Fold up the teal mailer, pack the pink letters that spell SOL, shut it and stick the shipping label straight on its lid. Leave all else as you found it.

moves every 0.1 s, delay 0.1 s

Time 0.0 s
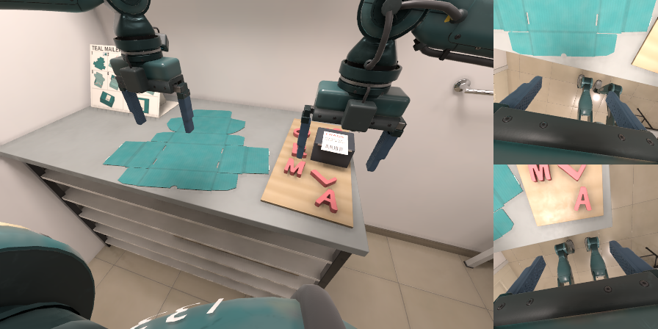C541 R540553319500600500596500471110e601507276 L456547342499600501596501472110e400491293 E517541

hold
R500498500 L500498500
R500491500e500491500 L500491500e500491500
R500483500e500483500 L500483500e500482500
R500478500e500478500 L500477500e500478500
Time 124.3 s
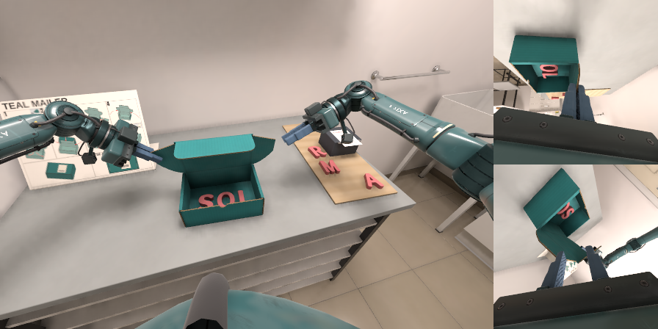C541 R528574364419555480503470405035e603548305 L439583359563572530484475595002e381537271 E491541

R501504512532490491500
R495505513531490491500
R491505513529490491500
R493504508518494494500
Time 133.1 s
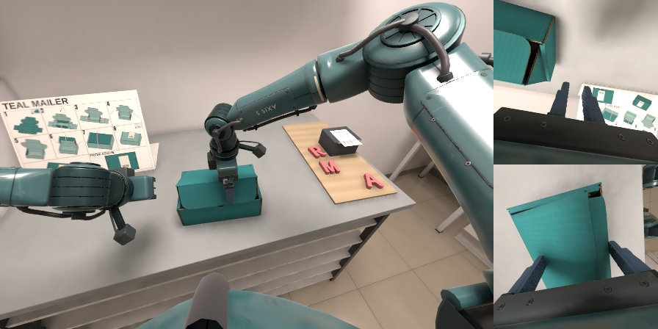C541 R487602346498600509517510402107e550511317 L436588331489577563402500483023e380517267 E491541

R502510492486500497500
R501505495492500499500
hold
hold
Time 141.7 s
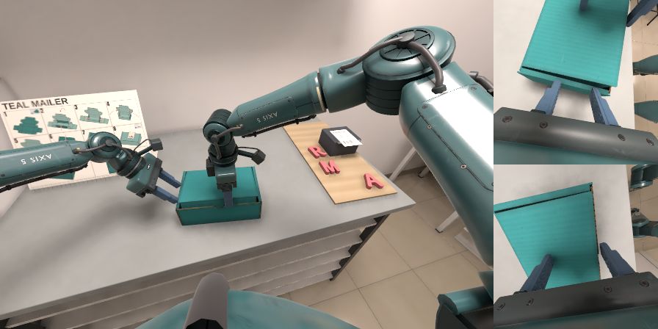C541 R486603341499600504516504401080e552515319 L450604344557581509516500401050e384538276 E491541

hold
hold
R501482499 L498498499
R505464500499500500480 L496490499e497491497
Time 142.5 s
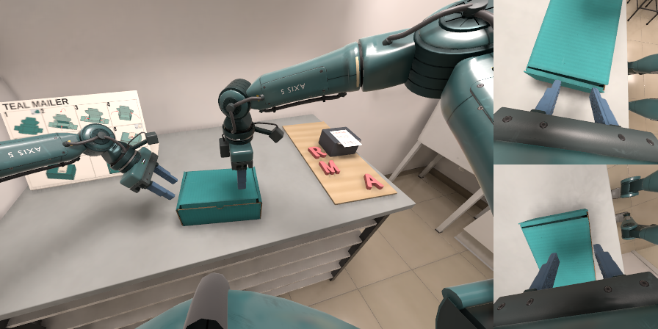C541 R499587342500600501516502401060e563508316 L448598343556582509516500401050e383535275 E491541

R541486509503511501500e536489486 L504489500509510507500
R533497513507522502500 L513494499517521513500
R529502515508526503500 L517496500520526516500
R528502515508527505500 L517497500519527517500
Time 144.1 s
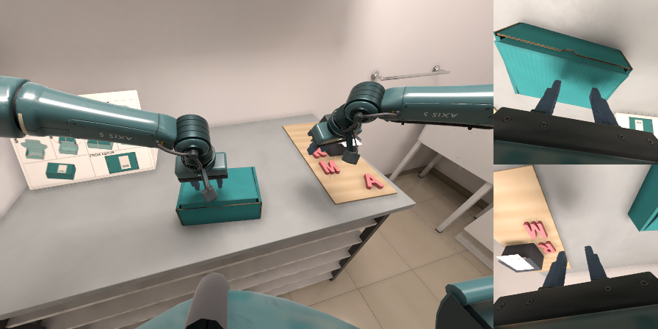C541 R554584367490587548403503476032e614518294 L476595341496594534401500488050e413513294 E491541

R529501515506522516500 L505520500
R528501515506521517500 L502513500
R528502515506521517500 L501511500
R529502516506521518500 L500510500
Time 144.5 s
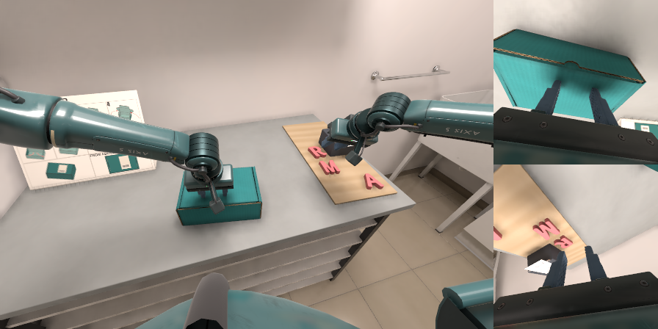C541 R568585375488578561404475512032e622526285 L478603341496594534401500489050e418518297 E491541

R528502515506520519500 L500507500
R528502515506520519500e508507487 L500501500
R529501515506519520500e506505489 L498487498
R529501516505518521500 L496472495499500500482e491480491
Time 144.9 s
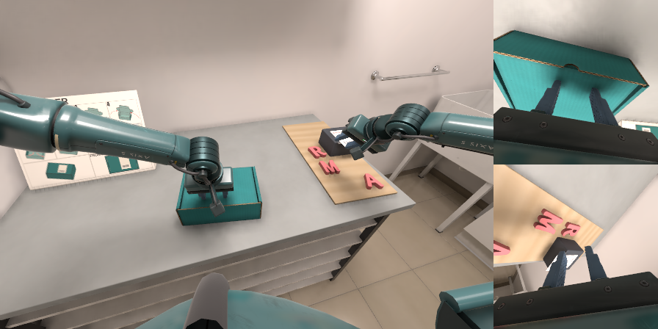C541 R579585381486569571420450533032e625529280 L477603341496594534401500489050e418519297 E491541

R529501515505517522500 L490466486
R529501514505517522500 L484471476
R528501515505516522500 L478477469
R528501515506515523500 L475481464
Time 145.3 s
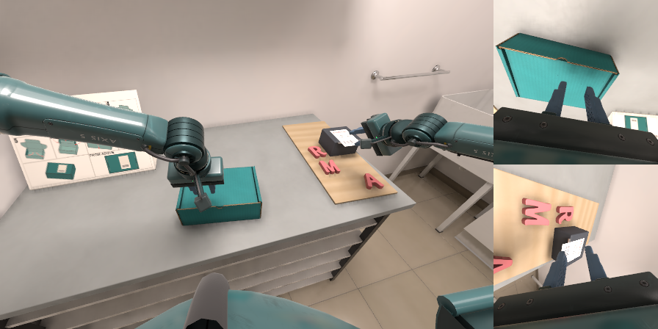C541 R592586388484559579452425546032e627532277 L472590333496594534401500489032e411510292 E491541

R529501515505514523500 L475483462
R527501514505513522500 L477485464e473488473
R516500509503508514500 L486491478e485492483
L495498493
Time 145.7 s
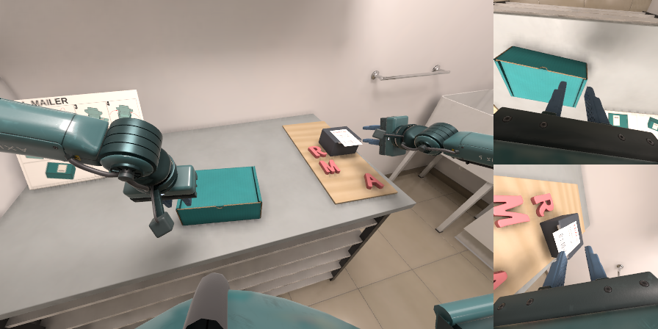C541 R604586394484547586490412546032e627535277 L462583317497594534401500489032e398504280 E491541

R501499501
hold
hold
R501507503502500500500
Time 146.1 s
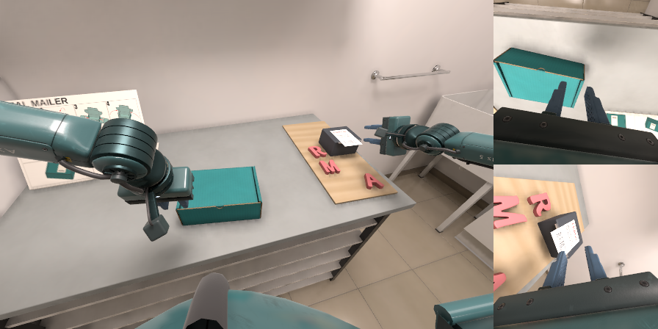C541 R604586394483547587491412546032e627535277 L462583316496594534401500489032e397504279 E491541

R501513506505500500500
R501515506505500501500
R501515505505500501500
R500514507506499501500
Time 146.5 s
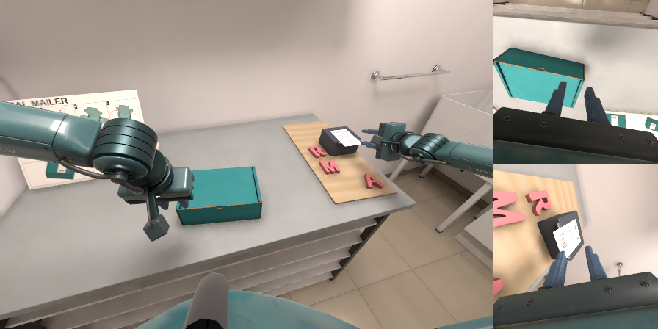C541 R605592396483542589492409541032e626540278 L462583316496594534401500489032e397504279 E491541

R501517507506499501500
R501517508506500501500
R502517508506500501500
R501516510506500501500
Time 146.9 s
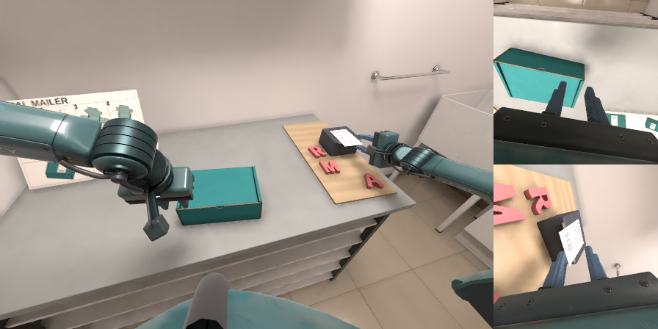C541 R605599400481533592493406533032e624553279 L462583316496594534401500489032e397504279 E491541

R499514514506500501500
R497511516504500501500
R497506516
R498502512501501500500
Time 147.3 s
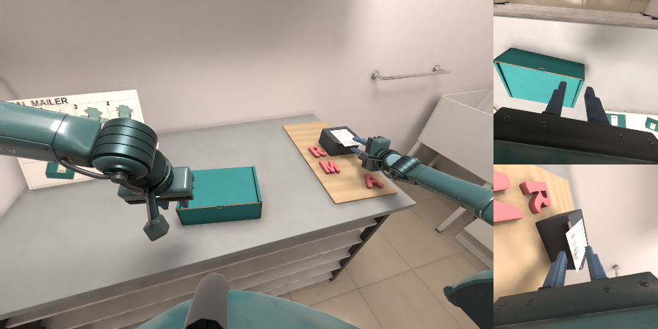C541 R604605405480526594495404526032e619562283 L462583316496594534401500489032e397504279 E491541

hold
hold
R500500500500500500468
hold
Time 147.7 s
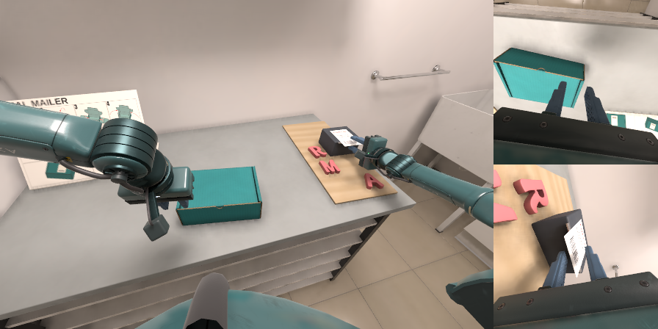C541 R604605408481526595495403525032e616563286 L462583316496594534401500489032e397504279 E491541

hold
hold
hold
hold
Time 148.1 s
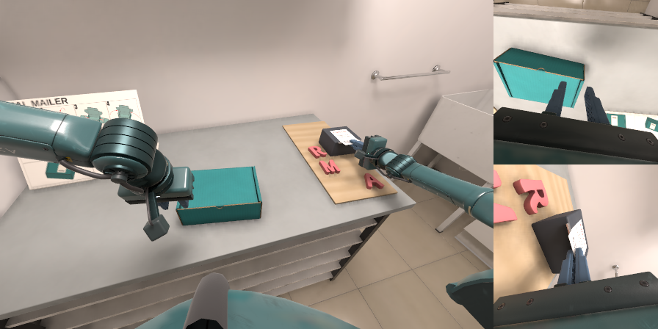C541 R604605408481525595495403525001e616563286 L462583316496594534401500489032e397504279 E491541

L500500500
R501501495
R503498487
R504494480
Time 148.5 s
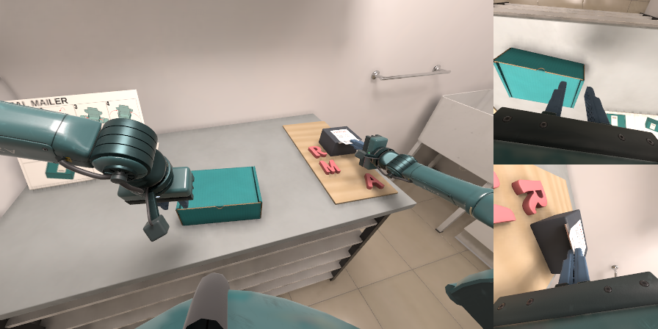C541 R604605407481525595495403525000e617563285 L462583316496594534401500489032e397504278 E491541

R504490479
R503488480
R503485478
R504480476
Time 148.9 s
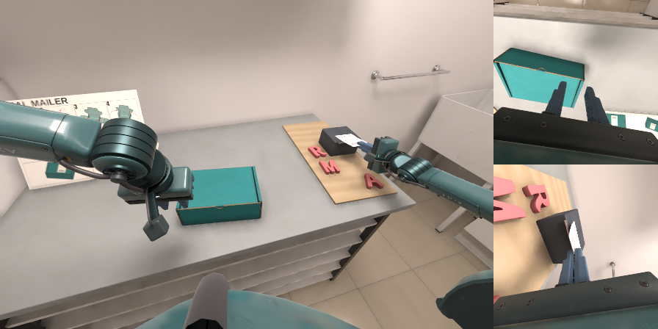C541 R606599396481526595495403525000e624562273 L462583316496594534401500489032e397504279 E491541

R505475476
R504472478
R503471480
R503474483
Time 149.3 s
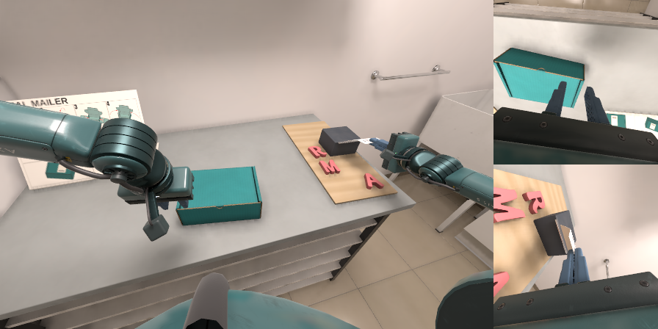C541 R608587386482526595495403525000e630555262 L462583316496594534401500489032e397504279 E491541

R501485491
hold
hold
hold
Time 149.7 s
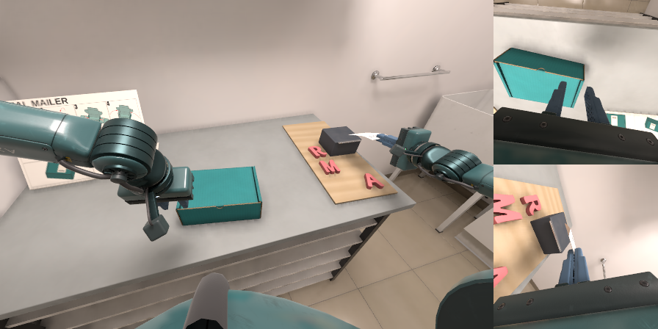C541 R609583384481526595495403525000e631552259 L461583316496594534401500489032e397504279 E491541

hold
hold
hold
Re500501499
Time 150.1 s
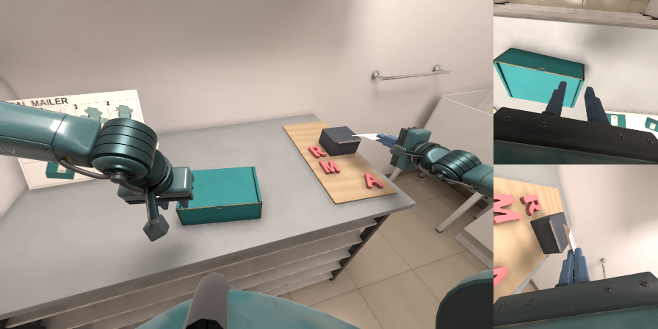C541 R609583384481526595495403525000e631553259 L462583316496594534401500489032e397504279 E491541

Re499504499
Re499506497
Re498509498
Re497514497
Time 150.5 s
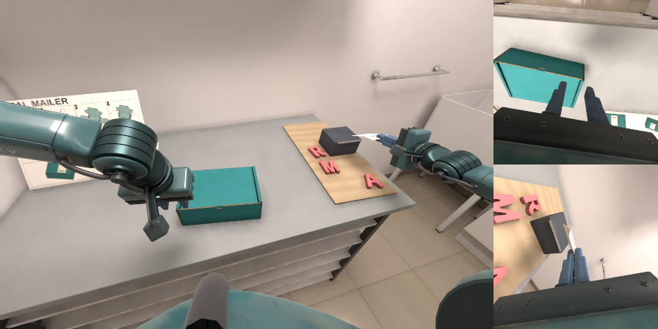C541 R609583384482526595495403525000e631554259 L462583316496594534401500489032e397504279 E491541

Re495519497
R499500500e493524496
R499500500500499500500e490529497
R495500499501498500500e488529497 L499500502
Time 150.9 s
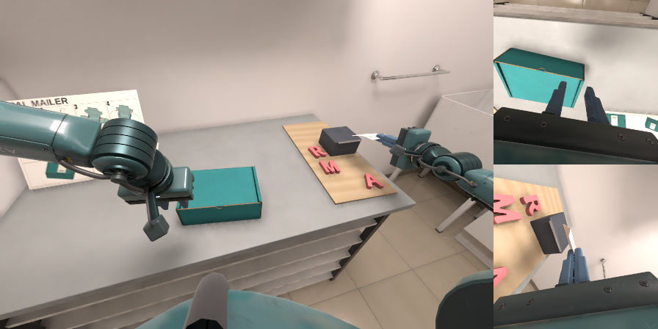C541 R609583384481526595495403525000e628565257 L462582316496594534401500489032e397504279 E491541

R483500498504496500500e492518498 L497499506
R472500497507493500500e496508498 L495500509
R467500496508491501500 L494500510
R464500496510492501500 L494499510
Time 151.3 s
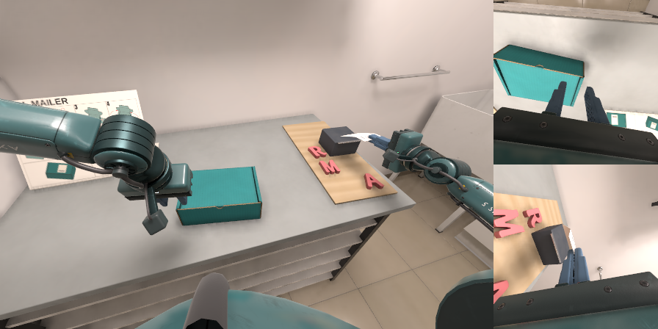C541 R600583383474519595494402518000e625571257 L460583319496594534401500489032e396504279 E491541

R457500496514493502500 L494499510
R452499495518496502500e451564496 L494499510
R455499496518501502500e444559496 L494500510
R461498497516505503500e440550497 L494500510
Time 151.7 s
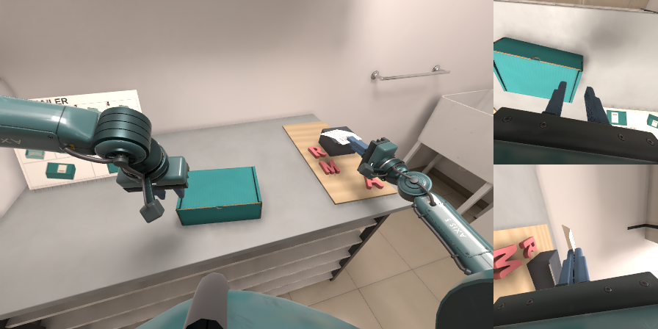C541 R579583381467494594497400492000e606595255 L457582324496594534401500489032e395505278 E491541

R465499497513509503500e447536497 L494500510
R468498498509511503500e470517499 L494499510
R472498498504510502500e508495505 L495499508
R477501497501510502500e521487509 L496500508
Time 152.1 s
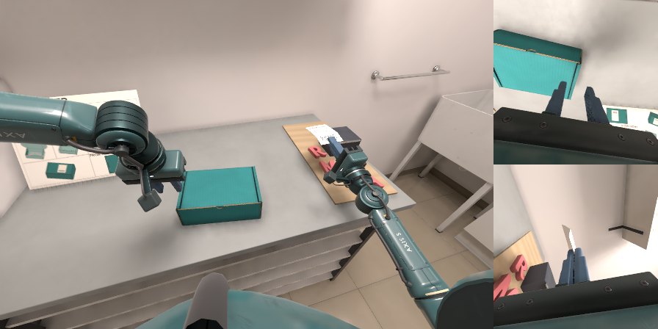C541 R566583380480480596499402479000e592604255 L455582328496594534401500489032e394506278 E491541

R476503496498510502500e509492511 L496500508
R469501495495510501500 L495500509
R462501493492509500500 L494499510
R458501490490508500500 L494499510
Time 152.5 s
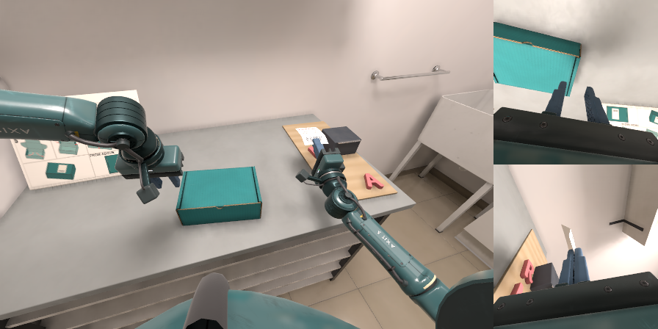C541 R551583377497486599498401486000e594602262 L452582333496594534401500489032e393507278 E491541

R455501488488506500500 L494499510
R450500485487503500500 L494499510
R447500481487501499500 L495500510
R446500478488499499500 L495500510500501500500
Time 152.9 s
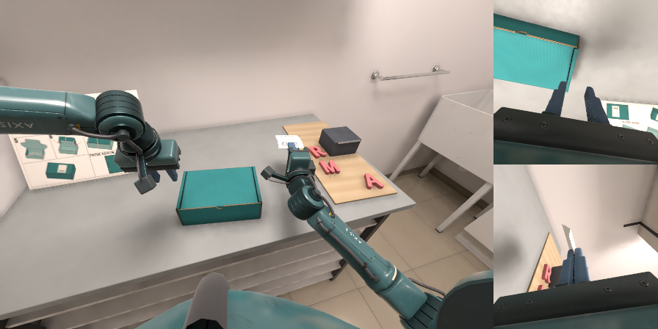C541 R529583370503505600497400505000e580606268 L450581337496594534401500489032e393508278 E491541

R451500478489498499500 L494499510
R462499481492498499500 L494499510
R470500483494498500500 L495499510
R473500485495498500500 L495499511
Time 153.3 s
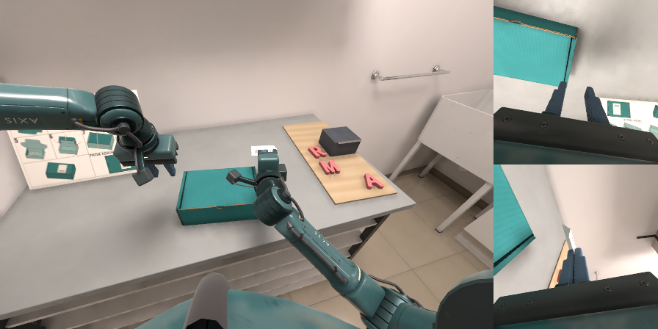C541 R511583361500518598496402518000e566608270 L447581342496594534401500490032e393509278 E491541

R469500481495497500500 L494500510
R459500472493496501500 L494500510
R458501469493496501500 L494499510
R468502473496496502500 L495499510e502499501
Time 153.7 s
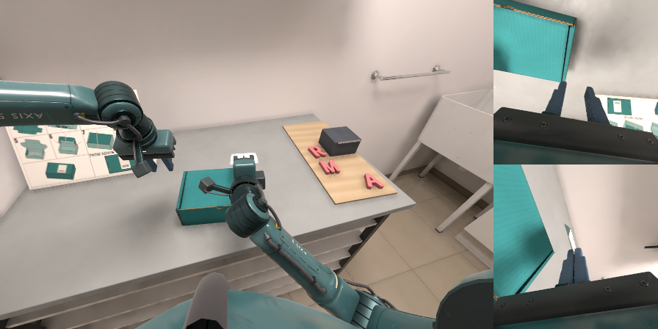C541 R497583351495527596496404526000e556609269 L445581346497594534401500490032e393510279 E491541

R477504478498497502500 L495499510e502499501
R480504480498498502500 L495499510e501502502
R483503484498498501500 L495500508e501501502
R491502492
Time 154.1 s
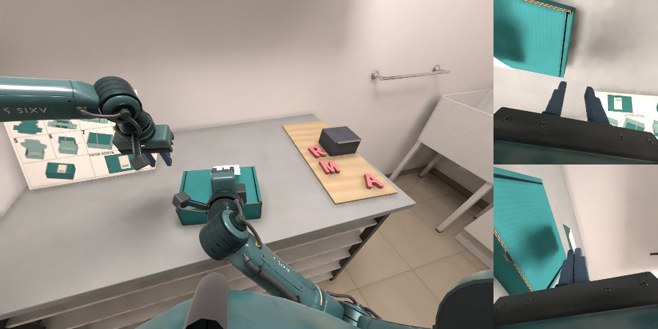C541 R485585341490530595497405530000e547610264 L442580350497594534401500490032e394511280 E491541

hold
hold
hold
hold
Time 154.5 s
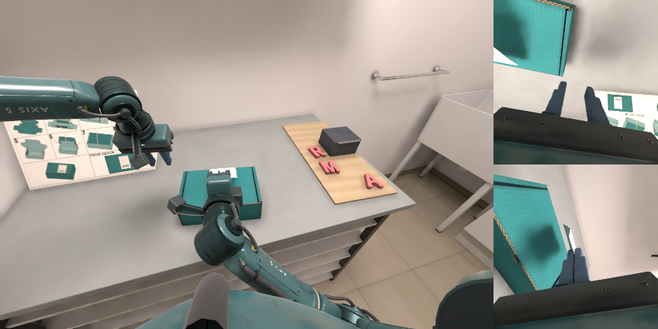C541 R485585340490531595497405531000e547610264 L442580351496594534401500490032e394511280 E491541

hold
R500500501
hold
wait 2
R503511505 L516504507
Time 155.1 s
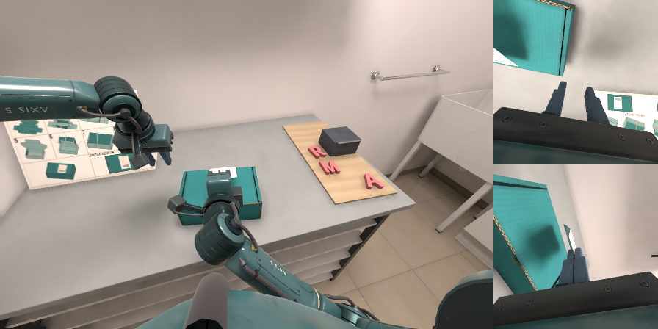C541 R485585341490531595497405530000e547610264 L442580351496594534401500490032e394511280 E491541

R505522510 L533509513
R505522508 L540511515
R502518502e511502499 L539510515
R500517497 L538509513
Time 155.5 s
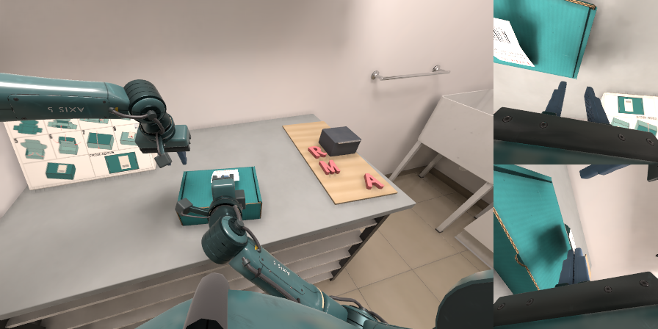C541 R486593343490531595497405530000e552611263 L456584356496594534401500490032e406513290 E491541

R501518496 L539509514
R501518494 L538509514
R500517494 L537511513e535509515
R500510496 L529517509e529509511
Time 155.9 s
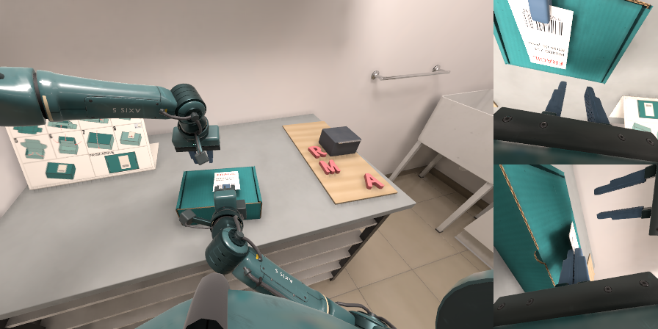C541 R487600342490531595497405530000e555612261 L471587362496594534401500490032e418516297 E491541

L522523504
R500501500 L517523501
L513521501
L508517501
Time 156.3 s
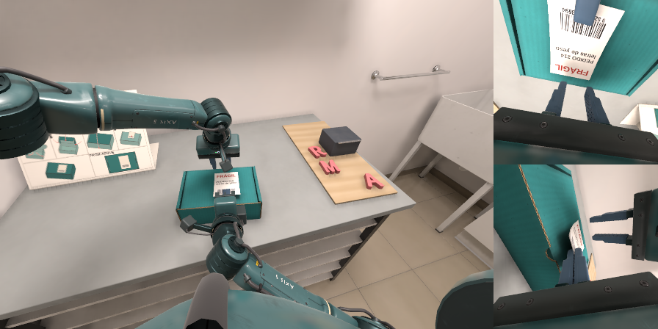C541 R487602341490530595497405530000e556612260 L482596364496594534401500490032e429521301 E491541

L503512500
L500509500
L500508500
hold
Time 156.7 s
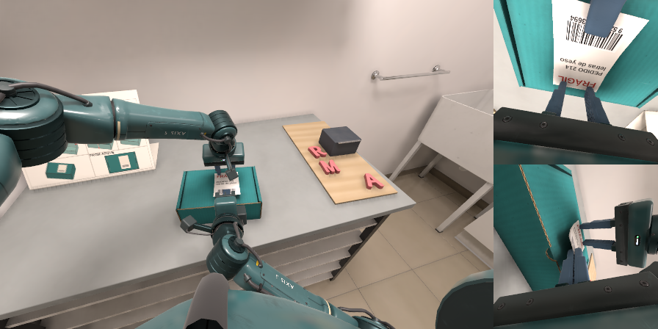C541 R487602341490531595497405530000e556612260 L484602365496594534401500490032e432525302 E491541

R500500500
hold
hold
R500500500499500500515
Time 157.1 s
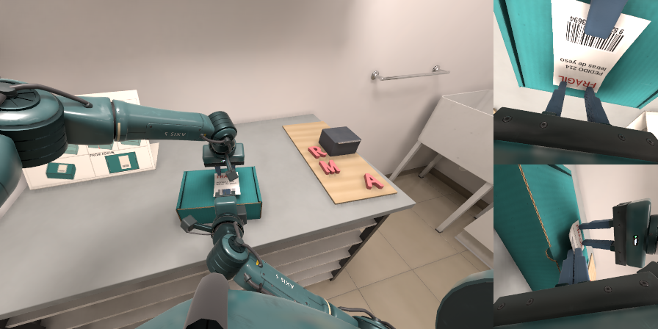C541 R487602341490530595497405530000e556612260 L484602365497594534401500490032e431525302 E491541

hold
hold
hold
R500498500
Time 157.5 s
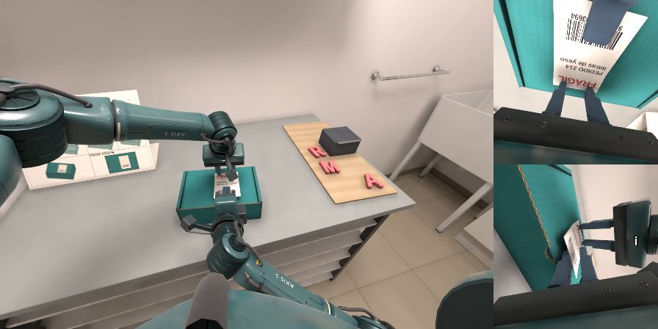C541 R487602341490531595497405531015e556612260 L484602365497594534401500490032e431525302 E491541

R500496500
R501495493
R502495479e507501494
R503498469500500500485e513501495
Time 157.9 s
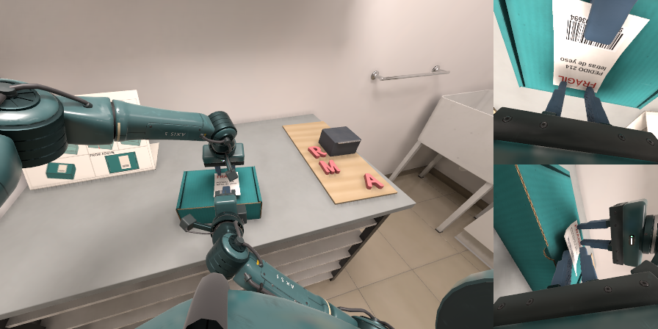C541 R487601339490531594497405531015e556612259 L484602365497594534401500490032e431525302 E491541

R504502468e516500501
R503512478e516499503
R501525493e513499500
R500527505
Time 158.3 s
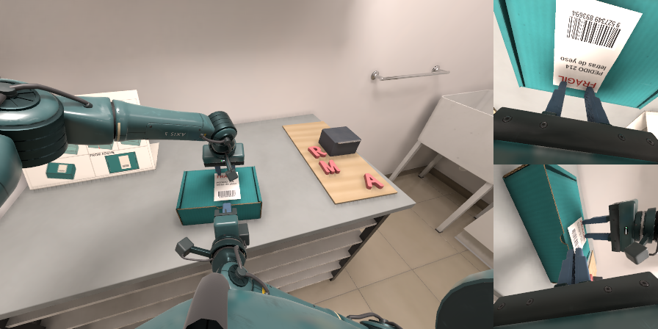C541 R488602327490531595497405531000e562612259 L484602365497594534401500490032e431525302 E491541

R499518512
R499509512 L500505495
R500503506 L501505487
L502505479
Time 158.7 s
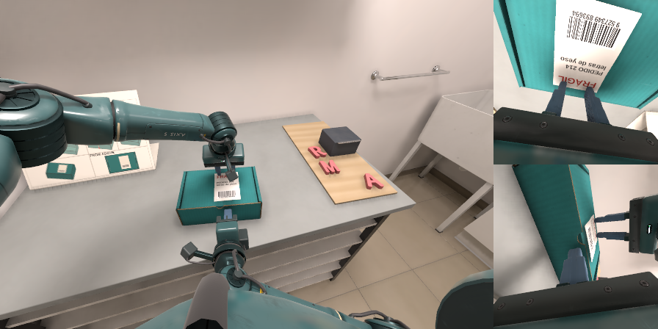C541 R488610330490531595497405531000e564612260 L484602364497594535401501490032e430524302 E491541

L502505477
R500500502 L502505477
L502505476
L502504475
